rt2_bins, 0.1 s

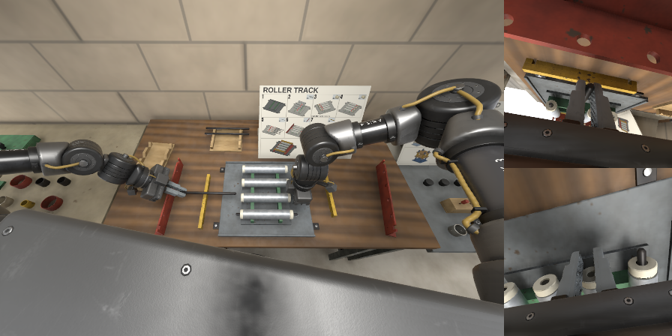R 404 -95 49, 0 0 -100, -99 -17 0, 16. L 344 313 68, 11 -63 -77, 99 16 0, 9. Base. Head 10 57. Camera 118 13 662, 53 10 -84, 18 -98 0

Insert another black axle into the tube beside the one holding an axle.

0 128 128 128 128 128 128 218 127 125 126 129 128 130 255 128 128 128 128 128
